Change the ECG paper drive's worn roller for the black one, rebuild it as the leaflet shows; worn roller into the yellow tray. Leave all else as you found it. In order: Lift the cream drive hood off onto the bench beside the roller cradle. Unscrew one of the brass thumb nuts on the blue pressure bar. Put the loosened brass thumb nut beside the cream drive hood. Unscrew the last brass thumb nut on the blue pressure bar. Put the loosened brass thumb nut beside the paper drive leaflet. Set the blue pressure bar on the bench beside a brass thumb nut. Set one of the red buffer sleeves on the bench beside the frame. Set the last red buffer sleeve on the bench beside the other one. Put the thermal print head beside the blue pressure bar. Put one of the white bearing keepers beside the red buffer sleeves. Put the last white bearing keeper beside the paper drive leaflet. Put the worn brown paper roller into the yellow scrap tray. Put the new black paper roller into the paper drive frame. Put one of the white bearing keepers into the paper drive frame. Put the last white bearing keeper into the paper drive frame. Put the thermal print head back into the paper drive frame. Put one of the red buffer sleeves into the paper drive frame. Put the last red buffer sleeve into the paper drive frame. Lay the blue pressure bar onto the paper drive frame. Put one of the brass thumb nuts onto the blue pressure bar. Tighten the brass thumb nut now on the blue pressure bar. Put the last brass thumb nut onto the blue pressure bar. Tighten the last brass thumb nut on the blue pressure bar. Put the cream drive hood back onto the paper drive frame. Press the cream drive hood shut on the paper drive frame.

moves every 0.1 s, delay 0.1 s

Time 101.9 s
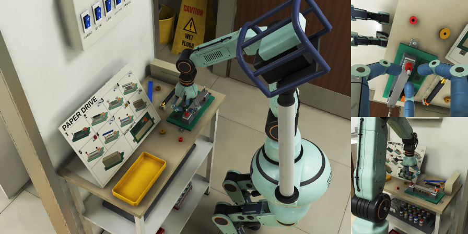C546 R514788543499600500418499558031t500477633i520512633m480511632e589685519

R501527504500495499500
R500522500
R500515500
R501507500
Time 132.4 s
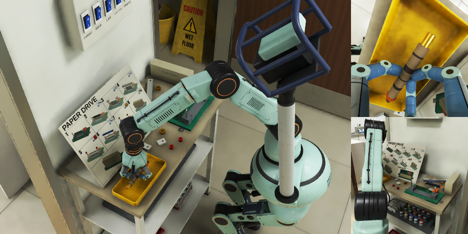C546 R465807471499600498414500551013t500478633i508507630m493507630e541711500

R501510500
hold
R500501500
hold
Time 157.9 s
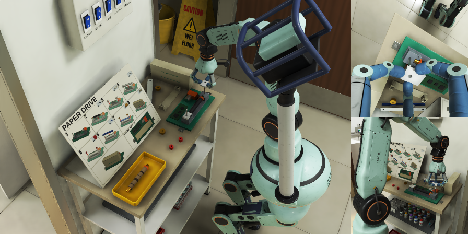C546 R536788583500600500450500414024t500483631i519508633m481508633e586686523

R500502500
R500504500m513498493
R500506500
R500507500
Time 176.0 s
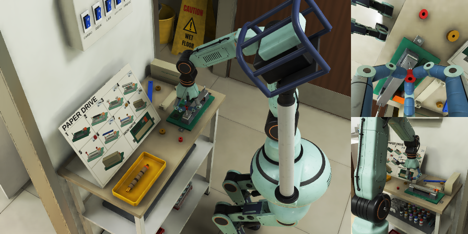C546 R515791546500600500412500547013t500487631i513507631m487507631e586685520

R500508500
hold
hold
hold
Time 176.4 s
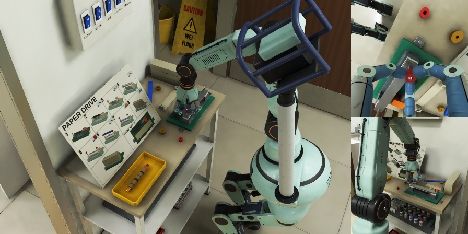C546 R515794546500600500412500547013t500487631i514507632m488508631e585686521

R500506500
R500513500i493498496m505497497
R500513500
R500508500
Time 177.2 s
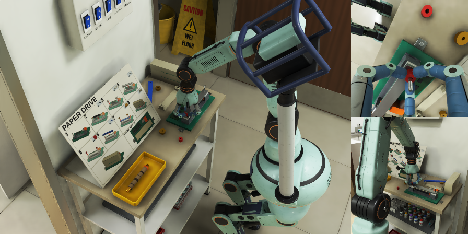C546 R515799546500600500412500547013t500487631i513507632m488508631e582687522

Rt500502499i497498498m503498498
R500499500t500501500i499500500m501500500
Rt500498500i502501500m498501500
R500498500t500495500i503502500m496502500
R500491500t500491501i506504500m494503500
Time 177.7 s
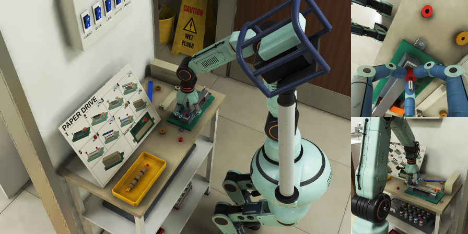C546 R515799546500600500412500547015t500486631i514508632m487509632e582687522

R500482499m494503501
R499472496500498500500
R497465492500495500500
R495472482500490500500
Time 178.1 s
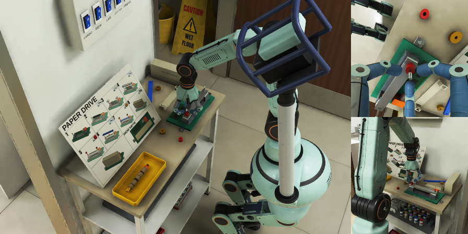C546 R515791545500600501411500546030t500477632i520511632m481512632e586685520

R492486471500484500500
R489507462500479500500
R489525458499477500500
R491536465499480499500
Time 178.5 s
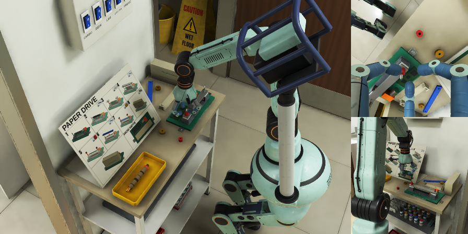C546 R512785533500600501403499524031t500477632i520512632m480512633e589685519

R493539473499484500500
R496532484499491500500
R498523492499496500500
R500512497
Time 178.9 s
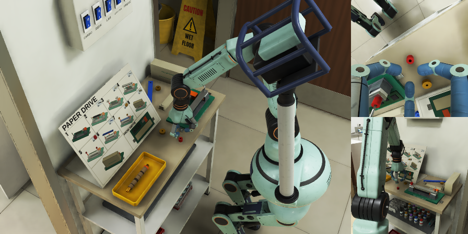C546 R508800521501600501400501500031t500477632i520512632m480512633e579688519

R500504499
R500500500500500501500
hold
hold
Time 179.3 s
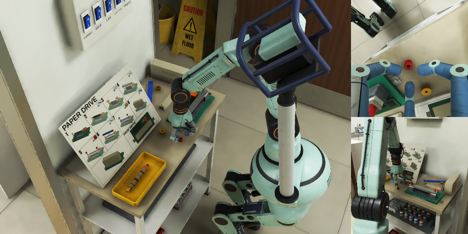C546 R508803520500600500400500499031t500477632i520512632m480512633e577688519

R501508501
R501515502
R501518502
R500516501500499500500
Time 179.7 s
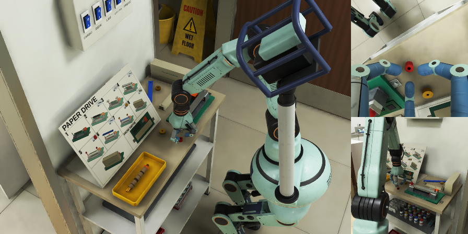C546 R508807520500600500400500499031t500477632i520512632m480512633e575689520

R500513500
R500508500
R500504500
hold
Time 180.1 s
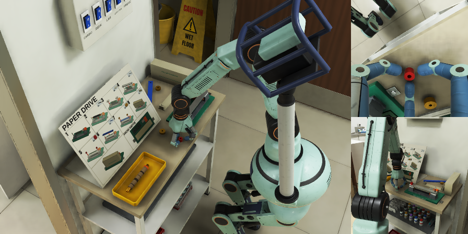C546 R508812521500600500400500498031t500477632i520512632m480512633e572690520

R500500500
hold
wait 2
Rt500513500i490494500m510494500
hold
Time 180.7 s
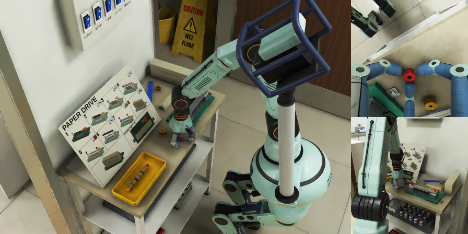C546 R508813521500600500400500498030t500477632i520512632m480512633e571690520

Rt500507500i493496500m507496500
Rt500499499i498499498m503498498
Rt500501497i495497495m505497495
Rt500504496i493496494m507496493
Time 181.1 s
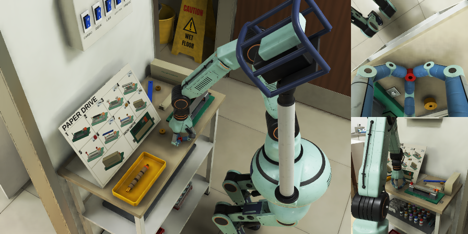C546 R508813521500600500400500498014t500486633i514507633m487507633e571690520

R500495500m507497495
R500487500i494497496m506497496
R502475505
R505462512
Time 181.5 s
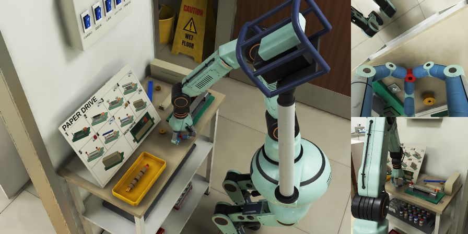C546 R508809521500600500400500498013t500486631i513507631m487507631e573690520

R510457522
R515459533
R518464543
R521470549
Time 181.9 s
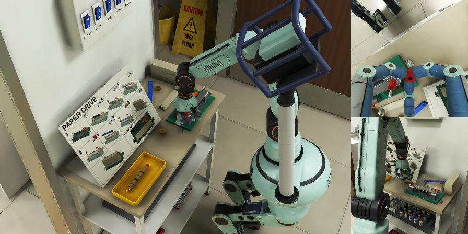C546 R514791532499600500400499498013t500486631i513507631m487507631e587685520

R523478552
R523484554
R523489556
R524494557
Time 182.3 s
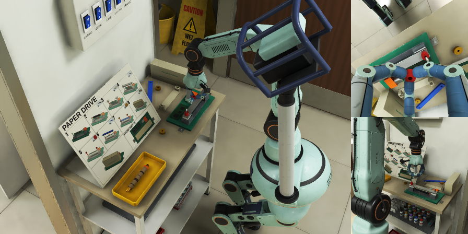C546 R524781555499600499400499498013t500486631i513507631m487507631e594684517

R524501554
R523508552
R518513541
R510516524
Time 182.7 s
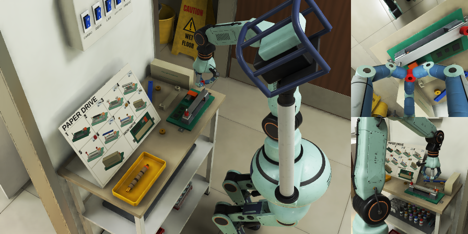C546 R534782578499600499400499498013t500486631i513507631m487507631e590685519

R505514511
R502508505
hold
hold
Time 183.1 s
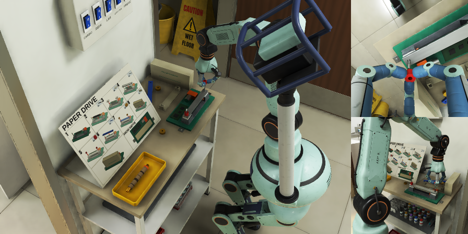C546 R536787583500600500400500498013t500486631i513507631m487507631e587686523

hold
R501502500
R501503500
R500505501
R500507500
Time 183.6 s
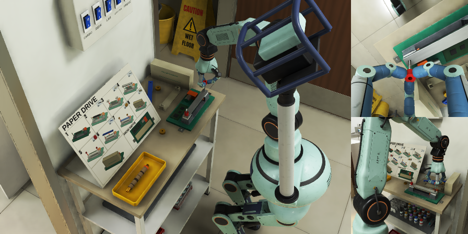C546 R537787583500600500400500498013t500486631i513507631m487507631e586686523

R500508500
R500509500
R500511500
R500512500
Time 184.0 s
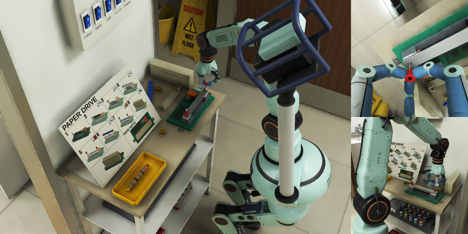C546 R537791583500600500400500498013t500486631i513507631m487507631e585686524

hold
R500502500
hold
hold
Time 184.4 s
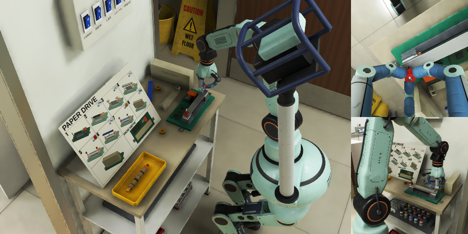C546 R537794583500600500400500498013t500486631i513507631m487507631e584687526

R500507500
R500513500
R500512500
R500508500
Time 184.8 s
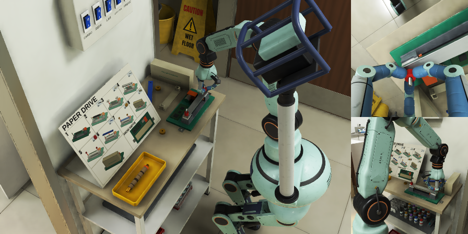C546 R536798583500600500400500498013t500486631i513507631m487507631e583687527

R500505500
R500502500
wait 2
R500500500t500501499i497498498m503498498
Rt500500501i499500500m501500500
R500500500t500498500i502501500m498501500
